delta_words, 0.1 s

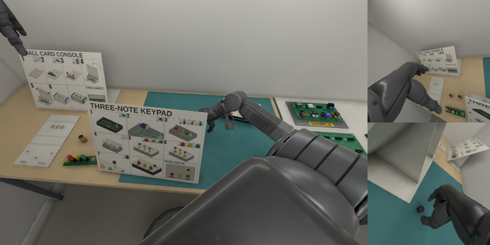R 89 601 415, 1 100 1, -99 0 16, 28, tips 15 17 124, 15 76 125, 6 43 74, -10 40 66, -21 39 59. L -399 178 388, 0 100 0, 57 0 -82, 96, tips 15 12 123, 21 -106 124, 4 -106 125, -13 -107 122, -28 -104 102. Base. Head -35 52. Camera 644, 0 79 61, 100 0 0

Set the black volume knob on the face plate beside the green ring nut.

R down 5 near 3 tipaway 0 close 7t500506500i500495500m500500500r500500500l500500500 L right 0 tipaway 0 B500500500
